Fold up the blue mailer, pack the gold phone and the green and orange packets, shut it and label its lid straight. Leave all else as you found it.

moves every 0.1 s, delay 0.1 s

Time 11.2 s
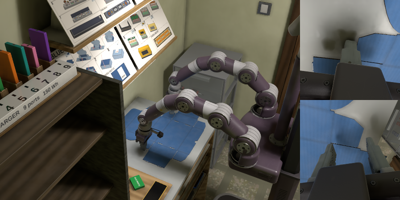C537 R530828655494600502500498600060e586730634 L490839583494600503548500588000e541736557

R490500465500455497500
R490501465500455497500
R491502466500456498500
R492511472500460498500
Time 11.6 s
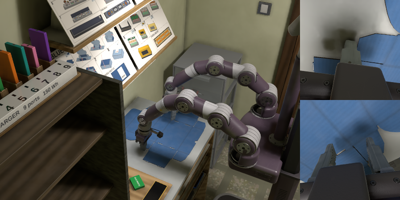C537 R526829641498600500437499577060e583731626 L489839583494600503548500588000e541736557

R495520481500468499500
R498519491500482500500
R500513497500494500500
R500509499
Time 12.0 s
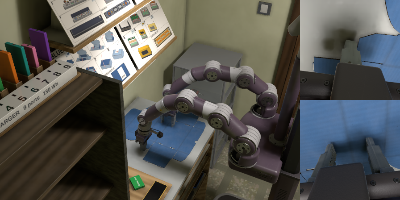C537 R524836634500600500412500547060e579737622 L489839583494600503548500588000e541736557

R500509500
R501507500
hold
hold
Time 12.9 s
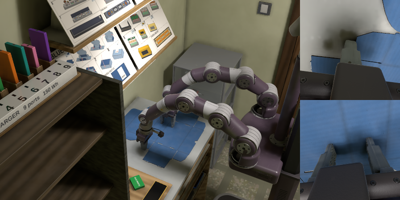C537 R524837634500600500412500547059e578739622 L490839583493600503548501588000e541736558

L502497504507501497500
L503495504511501497500
L503493505514501498500
L503492505514502497500
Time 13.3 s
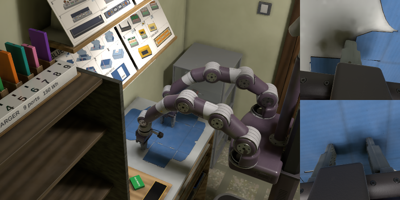C537 R524837634500600500412500547059e578739622 L490838584496599512548492587000e540735555

L503491505514502496500
L504491506513502495500
R501510499 L505489508510502494500
L508488511506502496500
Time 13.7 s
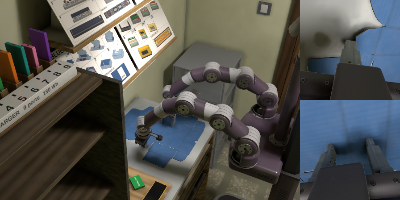C537 R524837634500600500412500547059e578739622 L491834585501595532549472582000e539733549

L510488515
L513490519
L515494523
L516500526500500498500
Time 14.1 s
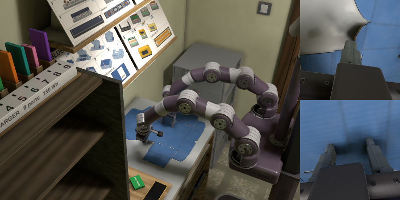C537 R524837634500600501412500547059e578739622 L493828589503593536550467580000e541729549

L512499526
L512500523497500502500
L513504522494499503500
L512510522492498504500
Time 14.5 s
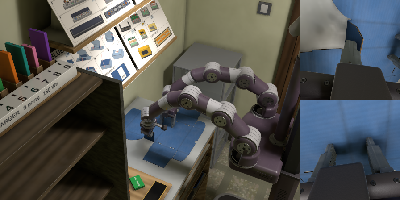C537 R524837634500600500412500547059e578739622 L499828600503594534550469581000e544729556

L510516519492499504500
L508522515494499504500
L505524510496499503500
L502515504
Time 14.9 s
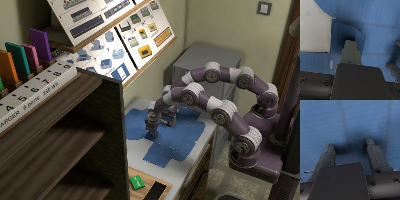C537 R524837634500600500412500547059e578739622 L504835608497597523549481585000e547732565

L501506501
L498487496
L496466489
L496455480500502500500
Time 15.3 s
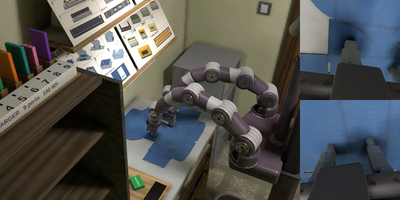C537 R524837634500600500412500547059e578739622 L504835608496598521549483585000e548732565

L502460474499505500500
L517478477497515501500
L532495483495526502500
L540503485494531502500
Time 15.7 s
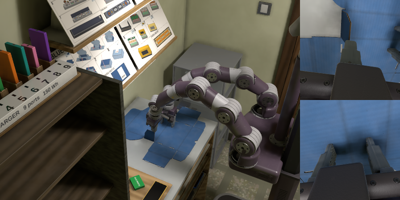C537 R524837634500600500412500547059e578739622 L506819599497598521558485580000e553719558

L542505485493531502500
L541505485493531502500
L541504486494532502500
L541504486494532502500
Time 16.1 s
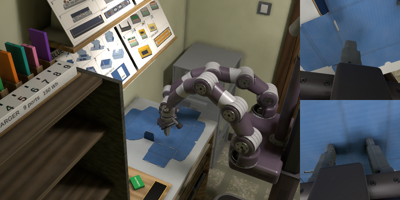C537 R524837634500600500412500547059e578739622 L523821593500599512588494547000e561712558

L541505486494531502500
L541506488494531502500
L540506494494530502500
L542510505496526501500
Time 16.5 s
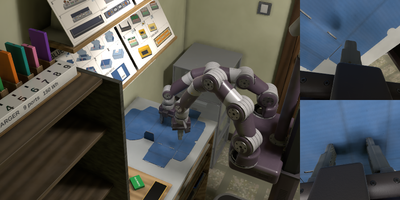C537 R524837634500600500412500547059e578739622 L541823588500600504600500501000e570708559

L544514516498521500500
L545515523499519499500
L542516526500518499500
L533521522501514499500
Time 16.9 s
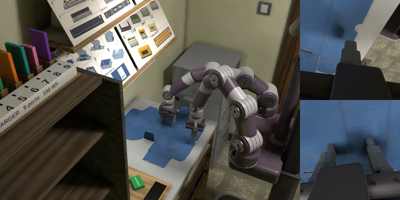C537 R524837634500600500412500547059e578739622 L560829593499600499594501467000e579709566

L522524515501510499500
L511521507
L503514502
L500507500
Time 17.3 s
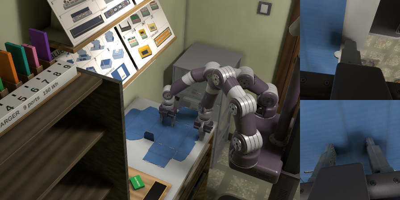C537 R524837634500600500412500547059e578739622 L571838600499600500588501452000e583716575

hold
hold
L499504501
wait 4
L494502504500500500500
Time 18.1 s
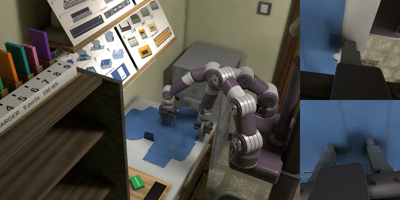C537 R524837634500600500412500547059e578739622 L571839600499600500588500452000e582716576

L489501506
L489501505
hold
L495499502503500502500
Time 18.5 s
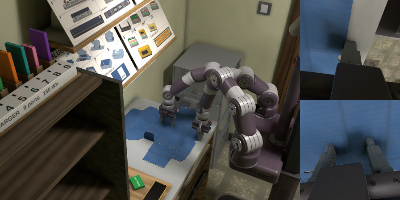C537 R524837634500600500412500547059e578739622 L569839601500600499588499452000e581717576

L495497502506500503500
L495495503510499505500
L495493503513499506500
L496491502513500507500
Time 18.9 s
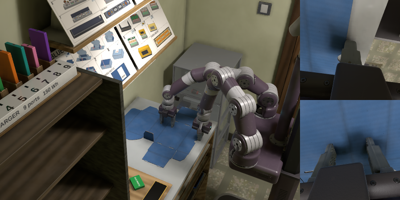C537 R523837634500600500412500547059e578739622 L568838602497600507588506452000e582715574

L495490502512500507500
L494488503512499507500
L492486504511499506500
L490484505509500506500
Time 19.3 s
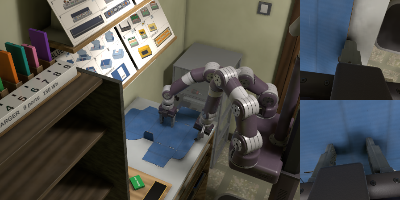C537 R523837634500600500412500547059e578739622 L567834602487596525586524455000e584712569

L487483507509499506500
L482484510508499505500
L478486512506498505500
L470492512507495504500
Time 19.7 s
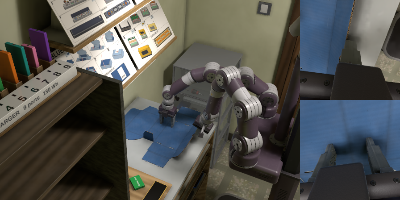C537 R523837634500600500412500547059e578739622 L563828604480591537584535458000e584709565

L465498511508493503500
L466501508507494503500
L471503505506496502500
L476506503505498502500
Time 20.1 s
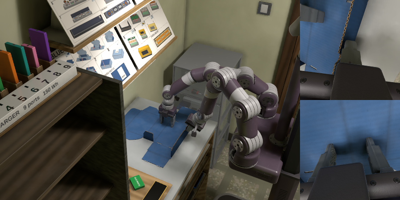C537 R523837634500600500412500547059e578739622 L551826609474586544584543468000e579711564

L480507502504499502500
L487505500
L495501499499499501500
L508496496491499504500
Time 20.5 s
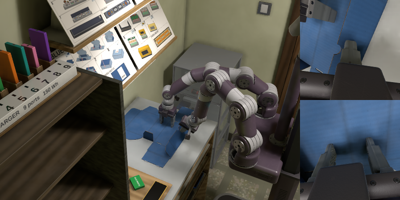C537 R523837634500600500412500547059e578739622 L543828610472583549584546471000e573714565

L519492494483500506500
L529494489486503500500
L532501481494506491500
L524503470493505487500
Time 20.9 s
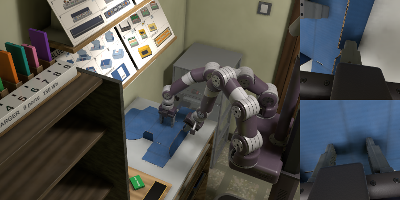C537 R523837634500600500412500547059e578739622 L550826607469589534582543463000e581710566

L514501461485502487520
L503500456481500488500
L495501453481499489540
L490501449484500490530
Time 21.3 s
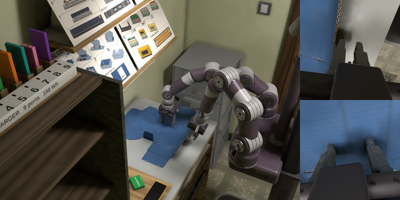C537 R523837634500600500412500547059e578739622 L557827592487597518586520454020e581707559

L487501444487500491523
L485501446492499494500
L483501450
L475500472498500500500
